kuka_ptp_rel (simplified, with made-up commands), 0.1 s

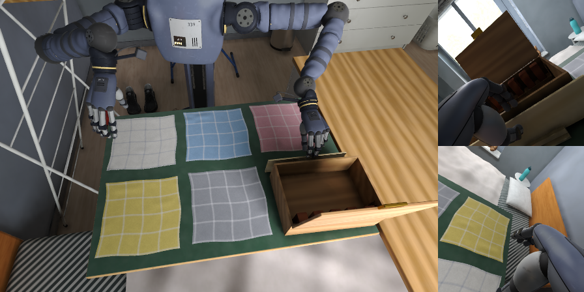R joints 91 35 -67 104 -118 97 -119, 569 -123 240, 0 0 -100, 100 0 0, 96, tips 15 -12 123, 21 106 124, 4 106 125, -13 107 122, -28 104 102. L joints 32 97 -52 119 7 -35 94, 525 475 98, 49 10 -87, -84 -20 -50, 30, tips 15 -24 124, 24 -70 125, 6 -70 125, -10 -40 66, -21 -39 60. Torso joints 578. Base. Camera 1029 220 799, -57 -5 -82, -10 100 0

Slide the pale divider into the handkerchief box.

L: PTP_REL {A1 -0.03, A2 -0.09, A3 -0.08, A4 -0.09, A5 -0.19, A6 0.02, A7 0.11}
L: GRIP(30.2)
